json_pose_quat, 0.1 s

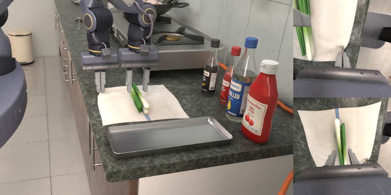R 505 17 46, 0 0 -100, -100 -5 0, 39. L 400 97 13, 2 0 -100, -100 -5 -2, 2. Base. Camera 316 -857 425, 22 88 -42, 97 -22 5
{"right": {"position": [0.505, 0.017, 0.046], "rotation": [0.001, 0.724, -0.690, 0.001], "gripper": 0.039}, "left": {"position": [0.400, 0.097, 0.013], "rotation": [0.007, -0.726, 0.688, -0.009], "gripper": 0.002}, "base": [0.000, 0.000, 0.000]}

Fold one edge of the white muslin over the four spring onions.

{"right": {"position": [0.493, -0.009, 0.058], "rotation": [0.002, 0.724, -0.690, 0.001]}, "left": {"position": [0.399, 0.098, 0.010], "rotation": [0.007, -0.726, 0.688, -0.007], "gripper": 0.005}}
